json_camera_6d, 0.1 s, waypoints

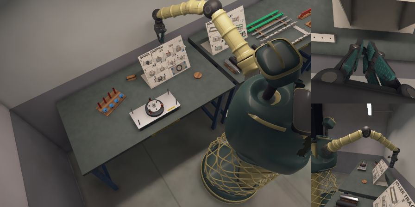R 49 -547 1812, 14 63 76, -94 34 -10, 11. Base. Camera 2289, -11 -55 -83
{"arm": {"position": [0.049, -0.547, 1.812], "rotation": [0.321, 0.699, -0.639, -0.936, 0.337, -0.101], "gripper": 0.011}, "base": [0.000, 0.000, 0.000]}

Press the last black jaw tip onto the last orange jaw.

{"arm": {"position": [0.039, -0.556, 1.712], "rotation": [0.317, 0.698, -0.642, -0.936, 0.338, -0.094], "gripper": 0.000}, "base": [0.000, 0.000, 0.000]}
